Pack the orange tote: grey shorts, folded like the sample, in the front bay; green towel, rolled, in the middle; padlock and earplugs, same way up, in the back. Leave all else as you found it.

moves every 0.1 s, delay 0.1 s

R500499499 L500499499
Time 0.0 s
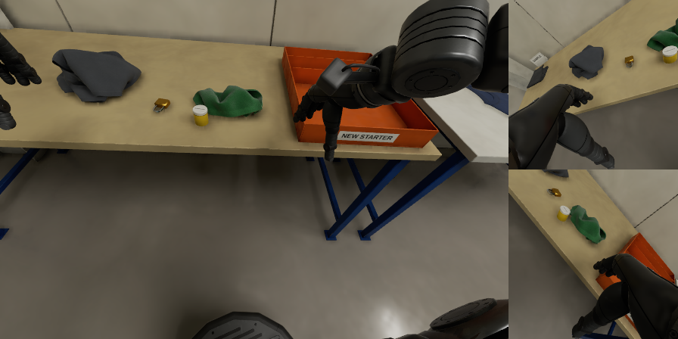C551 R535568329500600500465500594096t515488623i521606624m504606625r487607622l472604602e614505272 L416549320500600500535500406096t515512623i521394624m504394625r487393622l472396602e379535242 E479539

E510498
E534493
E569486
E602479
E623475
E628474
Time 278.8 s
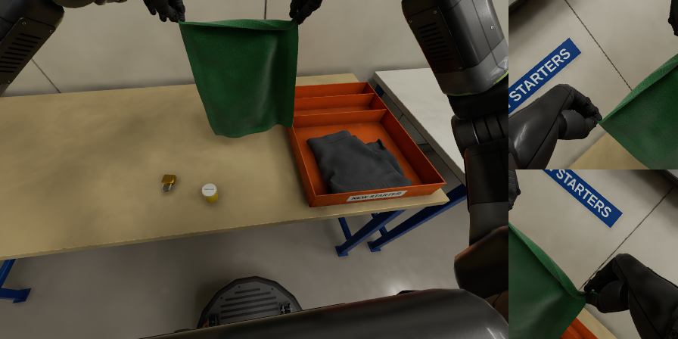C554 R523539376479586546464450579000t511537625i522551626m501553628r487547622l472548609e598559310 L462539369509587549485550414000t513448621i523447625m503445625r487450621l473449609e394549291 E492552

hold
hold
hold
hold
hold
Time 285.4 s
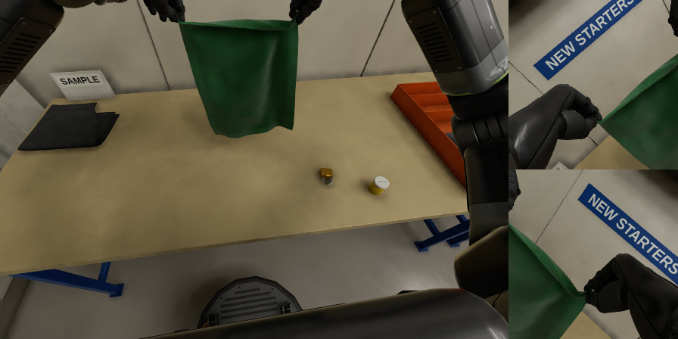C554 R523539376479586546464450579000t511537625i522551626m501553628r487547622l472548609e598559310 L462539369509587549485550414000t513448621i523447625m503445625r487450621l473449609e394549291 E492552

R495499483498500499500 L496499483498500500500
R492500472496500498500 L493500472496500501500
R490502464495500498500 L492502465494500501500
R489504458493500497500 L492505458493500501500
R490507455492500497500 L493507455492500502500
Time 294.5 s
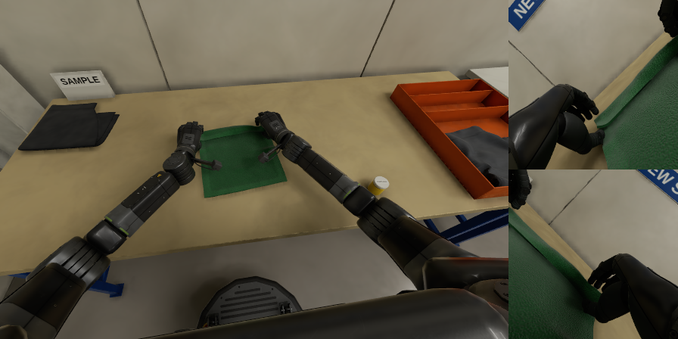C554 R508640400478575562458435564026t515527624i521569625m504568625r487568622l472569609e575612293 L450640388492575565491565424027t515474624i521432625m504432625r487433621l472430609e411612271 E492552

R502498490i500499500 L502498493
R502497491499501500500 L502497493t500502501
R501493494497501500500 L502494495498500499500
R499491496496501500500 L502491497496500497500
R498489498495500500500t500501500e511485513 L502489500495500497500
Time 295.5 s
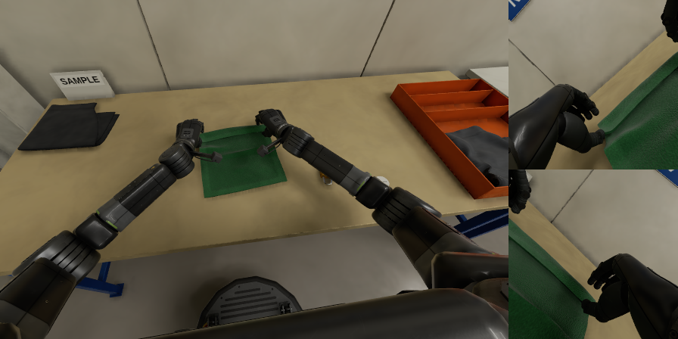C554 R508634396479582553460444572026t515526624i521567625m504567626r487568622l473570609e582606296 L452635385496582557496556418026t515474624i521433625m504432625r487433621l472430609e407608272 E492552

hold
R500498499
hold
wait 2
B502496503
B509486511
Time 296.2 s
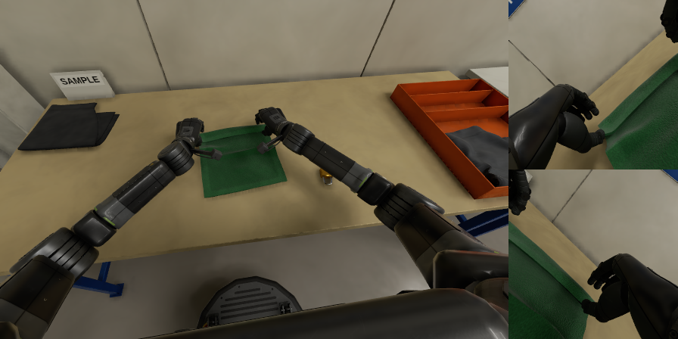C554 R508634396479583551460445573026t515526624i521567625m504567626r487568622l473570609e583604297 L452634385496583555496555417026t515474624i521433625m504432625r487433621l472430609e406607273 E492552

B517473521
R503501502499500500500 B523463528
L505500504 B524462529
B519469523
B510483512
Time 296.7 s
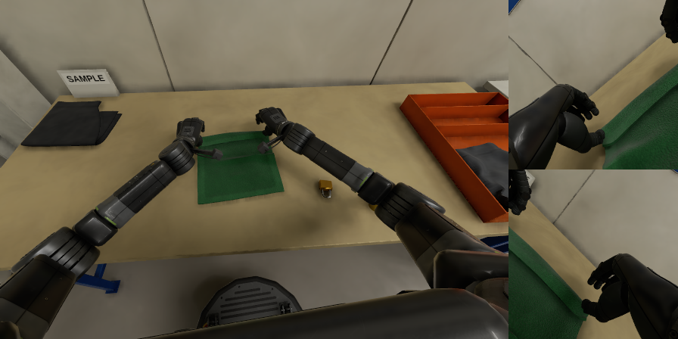C554 R508634396480584551460446574026t515526624i521567625m504567626r487568622l473570609e583604297 L453634385496583555496555416026t515474624i521433625m504432625r487433621l472430609e406607274 E492552

hold
R494495494
hold
hold
hold
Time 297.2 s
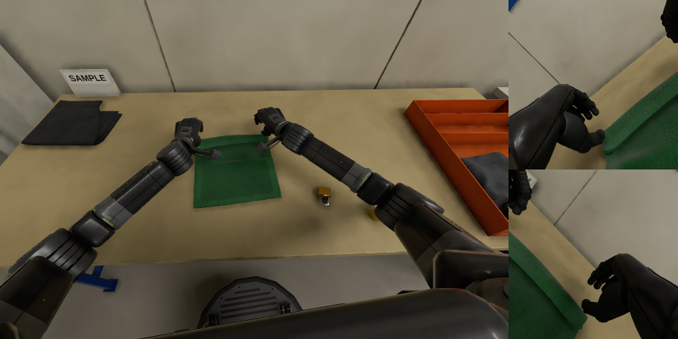C554 R508633396480584551459446573026t515526624i521567625m504567626r487568622l473570609e584604298 L452633385496583555497555417026t515474624i521433625m504432625r487433621l472430609e407607274 E492552

hold
hold
L499498497
hold
hold
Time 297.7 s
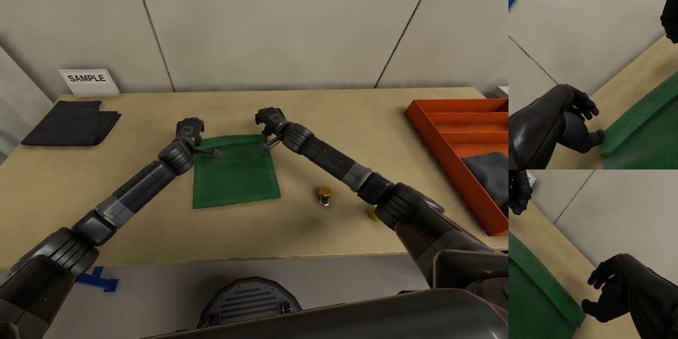C554 R508634396480584551460446574026t515526624i521567625m504567626r487568622l473570609e583604297 L452634385496583555496555417026t515474624i521433625m504432625r487433621l472430609e406607273 E492552

R499499500497501500500t500496500i500504500m500504500r500504500l500504500 L500499501498500499500t500505500i500495500m500496500r500495500l500496500
R497498502494502500500t500491500i500509500m500509500r500509500l500509500 L501498503495501498500t500509500i500491500m500491500r500491500l500491500
R495497503491504499500 L501497505491502497500
R494498504489505499500 L500498506488502497500
R493498504486506499500 L500499507485502496500
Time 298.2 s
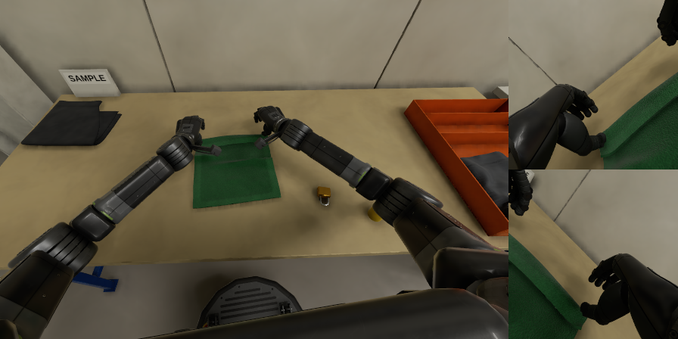C554 R507634396481587545462451579040t515519624i521575625m504575626r487575622l472577609e581602300 L453634386499587550496550413041t515481624i521425625m504425625r487425621l472423609e406604276 E492552

R493499504484506499500 L502499508484502496500
R493498503483505498500 L503498509484502496500
R493499503483504498500 L503499509484501496500
R493499502483502498500 L504500508483501496500
R492501501483501498500 L505501508483501497500
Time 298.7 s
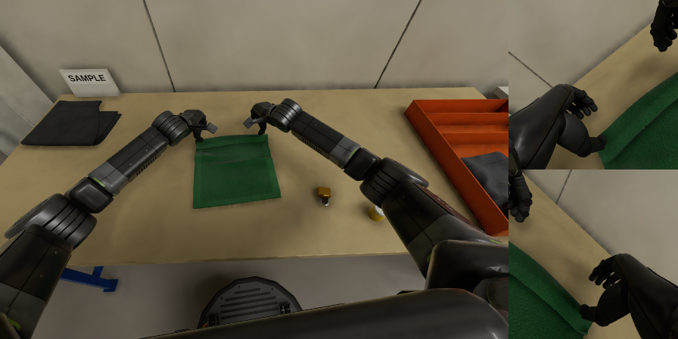C554 R504634398487597521469476592044t515517624i521576625m504576626r487577622l472578609e573594308 L454634389506597524496524403044t515483624i521424625m504423625r487424621l472421609e408594286 E492552

R493506501485501498500 L505505507485500497500
R494511500488501498500 L505511505487500498500
R496512499491500498500 L504512504490500499500
R497509498494500499500 L503508502494500499500
R499504498497500499500 L501504500
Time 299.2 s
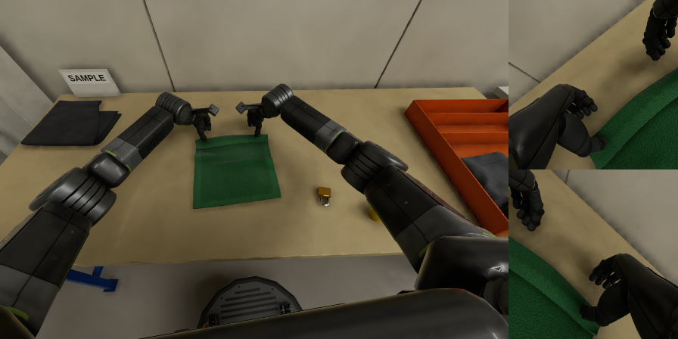C554 R501639397490599496470500595044t515517624i521576625m504576626r487577622l472578609e562589314 L456639392510599499496499400044t515483624i521424625m504423625r487424621l472421609e419587295 E492552

R500500499499500500500 L500501499499500500500
hold
hold
R500499499
R500500499 L500500499
R500501498 L500501499
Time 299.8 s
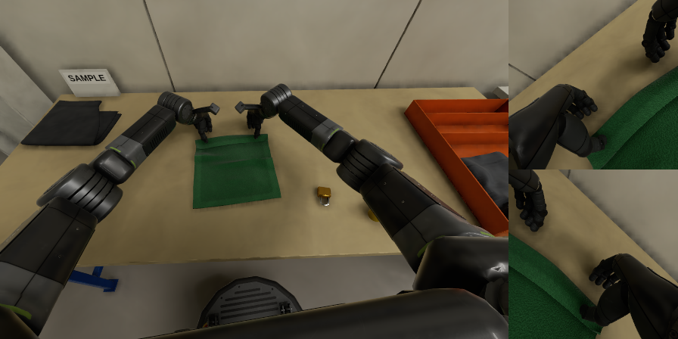C554 R500640397490599493469503595044t515517624i521576625m504576626r487577622l472578609e560588314 L457640392511599496496496400044t515483624i521424625m504423625r487424621l472421609e421587296 E492552

R500502498 L500502499
R500502499 L500502499
R500502499 L501502498
R500502498 L501502498
R500502498 L500502498
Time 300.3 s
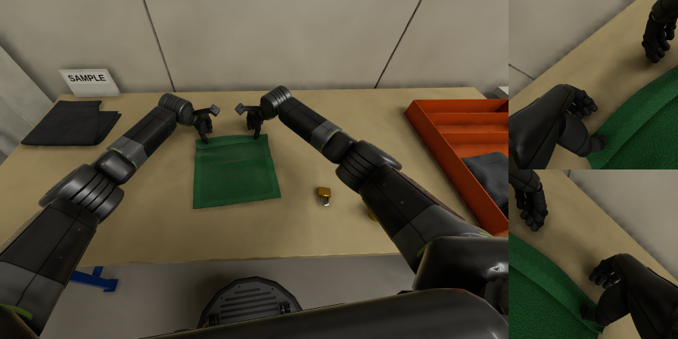C554 R500641397490599493469503595044t515517624i521576625m504576626r487577622l472578609e560589314 L457641392511599496496496400044t515483624i521424625m504423625r487424621l472421609e421587296 E492552

R500502499 L500502499
R500503499 L500503499
R500503499 L501503499
R500503499
L500502498
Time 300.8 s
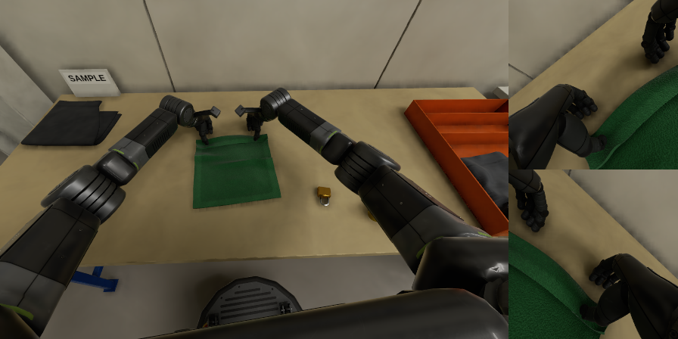C554 R500643397490599494469503595044t515517624i521576625m504576626r487577622l472578609e559589314 L457643392511599496496497400044t515483624i521424625m504423625r487424621l472421609e422588297 E492552

Lt500500501
L500502499
R500502498 L500502499
Lt501501500
hold
Rt500503500i500497500m500497500r500497500l500496500 Lt501497500i500503500m500502500r500502500l500504500
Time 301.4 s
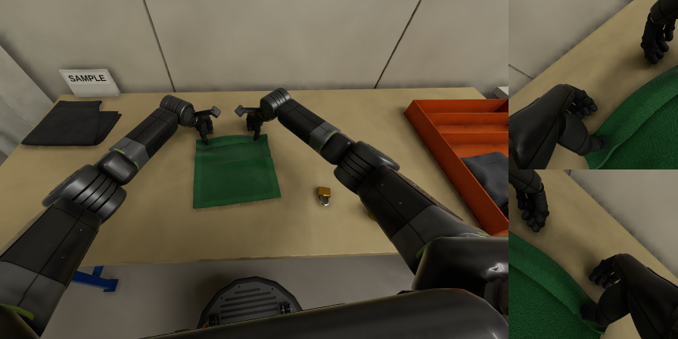C554 R500643397490599493469503595044t515517624i521576625m504576626r487577622l472578609e559589314 L457643393511599496496496400044t514483624i521424625m504423625r487424621l472421609e422587297 E492552

Rt500505500i500495500m500495500r500495500l500494500 Lt501495500i500505500m500505500r500505500l500506500
Rm500495500r500495500l500494500 Ll500506500
Ri500495500m500495500r500495500l500494500 Lt500495500i500505500m500504500r500504500l500506500
Rt501505500i500495500m500495500r500495500l500495500 Lt500495500i500505500m500504500r500504500l500506500
Ri500495500m500495500r500495500l500495500 Lt500494500i500505500m500504500r500504500l500505500
Rt501505500i500495500m500494500r500495500l500495500 Li500505500m500504500r500504500l500505500
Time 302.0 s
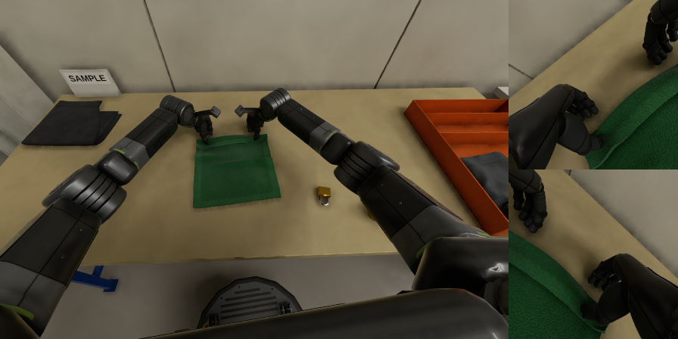C554 R500643397490599493469504595035t514519624i521569625m504569626r487570622l472570609e559589314 L457643393511599496496496400036t515481625i521431625m504429625r487429621l472430609e422587297 E492552

Rt500506500i500495500m500494500r500495500l500495500 Lt501493499i500505500m500504500r500504500l500505500
Rt500506500i500495500m500494500r500495500l500495500 Lt500493499i500505500m500504500r500504500l500505500
Rt500507500i500495500m500494500r500495500l500495500 Lt500493499i500505500m500504500r500504500l500505500
Rt500501500i500495500m500494500r500495500l500496500 Lt500494500i500505500m500504500r500504500l500505500
Ri500495500m500494500r500495500l500495500 Lt500495500i500505500m500504500r500504500l500505500
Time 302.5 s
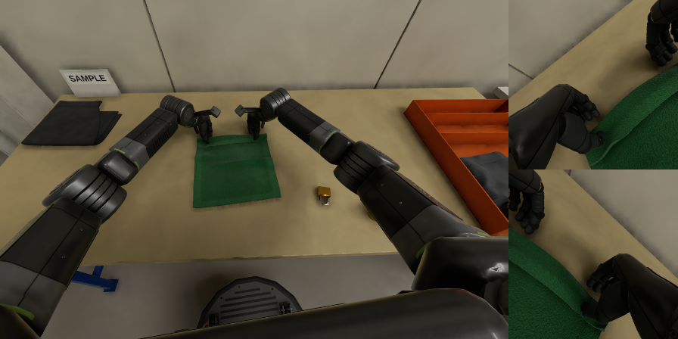C554 R500643397490599493469504595024t515522625i521562625m504561626r487562622l472562609e559589314 L457643393511599496496496400024t515476624i521438625m504436625r487436621l472437609e422587297 E492552

Ri500495500m500494499r500495500l500495500 Lt500494500i500505500m500505500r500504500l500505500
Ri500495500m500494500r500495500l501495500 Lt500499500i500506500m500505500r500504500l500505500
R500503499i500495500m500495500r500494500l501495500 Li500506500m500505500r500504500l500505500
Ri500494500m500495500r500494500l500495500 Li500506499m500505500r500504500l500505500
Ri500494500m500495500r500494500l500495500 Li500506499m500505500r500504500l500505500
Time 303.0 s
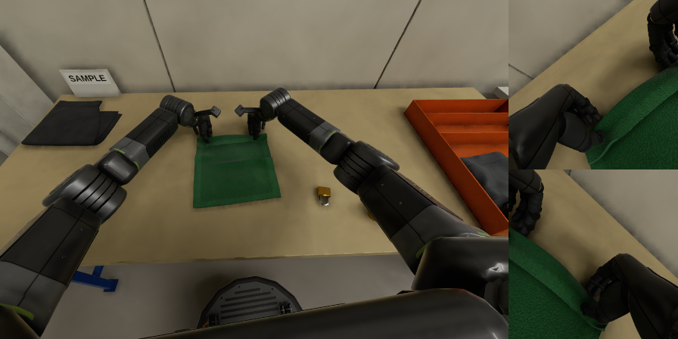C554 R500643397490599493469504595017t515521625i521555626m504552626r487554622l473555609e559589314 L457643393511599496496496400015t515474625i521446626m504443625r487442621l472445609e422587297 E492552

Ri500494499r500495500l500495500 Li500505499m500505500r500504500l500505500
Rt501513498i500495498m500498499 Lm500505500r500504500
Rt502528493i499489495m500494496 Lm500505500r500505500
Rt504539486i498485492m501491494 Lm500505500r500505500
Rt504536485i498485492m501491495 Lt501483496i499506497m500503498r500505500
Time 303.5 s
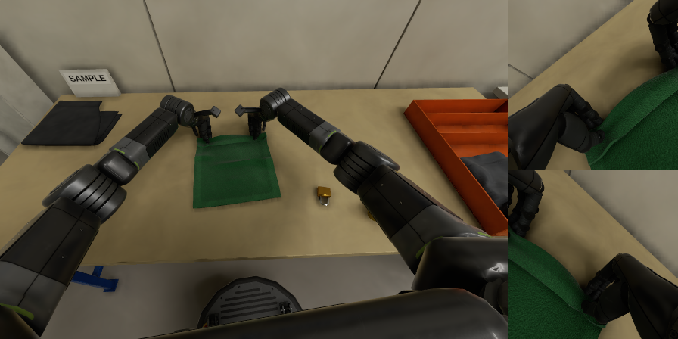C554 R500643397490599493469504595003t516528624i521546624m504547625r487547622l472549609e559589314 L457643393511599496496496400008t515474625i521452625m504450625r487448621l472451609e422587297 E492552

Ri498483492 Lt503470490i498513494m501505496
Rt503533486i497482491 Lt505461484i498518491m501507495
Ri497481490
Rt503532486 Lt504464484i495517491m501509495
Lt504464484m501510495
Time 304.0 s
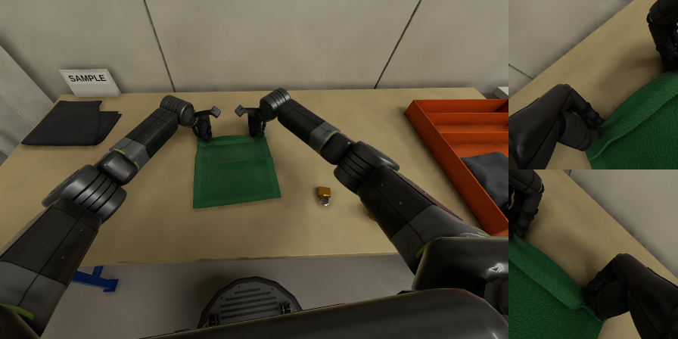C554 R500643397490599494469503595000t517538622i521545624m503545624r487547622l472549609e559589314 L457643393511599496496496400002t515469624i521454624m504451625r487453621l472451609e422587297 E492552

R501503499 Lt504463484i497518491m501511495
Rt502528486 L499503499
hold
Lt505462483m502511494
hold
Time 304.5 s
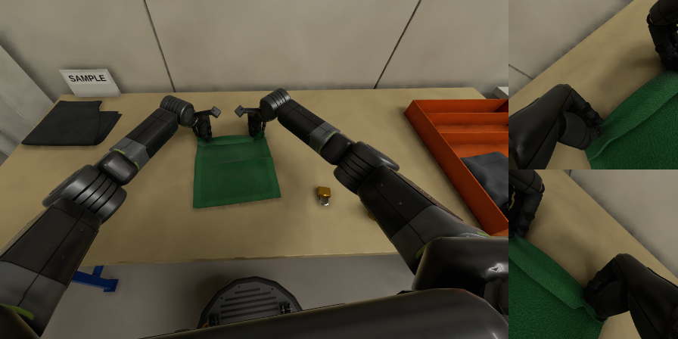C554 R500643397490599494469503595000t517539622i521546624m503546624r487547622l472549609e559589314 L457643393511599496496497400001t515468624i522453625m502452625r487453621l472451609e422588297 E492552

R501504499
hold
R501503499 Lm497511494
hold
hold
